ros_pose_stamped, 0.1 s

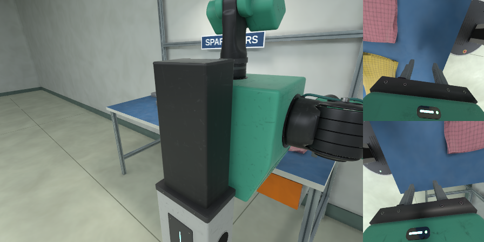R 481 -173 877, -1 -1 -100, 100 -1 -1, 50. L 466 158 876, -1 0 -100, -100 0 1, 50. Base. Camera -442 -282 1332, 67 65 -36, 69 -73 -5
right_pose: {position: {x: 0.4809, y: -0.1732, z: 0.8773}, orientation: {x: -0.710, y: -0.704, z: 0.007, w: 0.002}}
right_gripper: {position: 0.0498}
left_pose: {position: {x: 0.4663, y: 0.1576, z: 0.8758}, orientation: {x: 0.708, y: -0.706, z: -0.004, w: 0.006}}
left_gripper: {position: 0.0496}
base: {forward: 0.0000, left: 0.0000, turn_left: 0.000}

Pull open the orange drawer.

right_pose: {position: {x: 0.4798, y: -0.1736, z: 0.8778}, orientation: {x: -0.710, y: -0.704, z: 0.006, w: 0.002}}
left_pose: {position: {x: 0.4653, y: 0.1572, z: 0.8764}, orientation: {x: 0.708, y: -0.706, z: -0.003, w: 0.005}}
base: {forward: -0.0421, left: -0.0294, turn_left: 0.000}
